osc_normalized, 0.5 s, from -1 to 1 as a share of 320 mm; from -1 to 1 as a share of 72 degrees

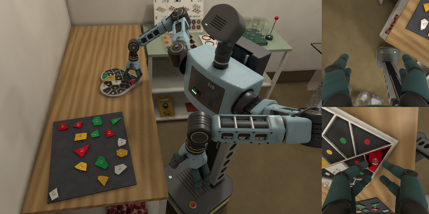R 162 -541 48, 17 15 -97, -68 74 0, 29, tips 19 -23 131, 19 23 130, -19 17 129, -19 -17 129. L 405 245 285, 0 0 -100, 0 -100 0, 112, tips 19 66 131, 19 -66 131, -19 -66 131, -19 66 131. Base. Camera 754 520 995, -44 -56 -70, -81 58 4

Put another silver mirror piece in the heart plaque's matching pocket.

[0.096, 0.108, 0.070, -0.007, 0.005, 0.007, 0.27, 0.000, -0.002, 0.004, 0.000, 0.003, 0.004, 0.000, 0.008, 0.002, 0.000, -0.009, 0.002, 0.000, 0.000, 0.000, 0.000, 0.000, 0.000, -1.00, 0.000, 0.000, 0.000, 0.000, 0.000, 0.000, 0.000, 0.000, 0.000, 0.000, 0.000, 0.000, 0.000, 0.000, 0.000]
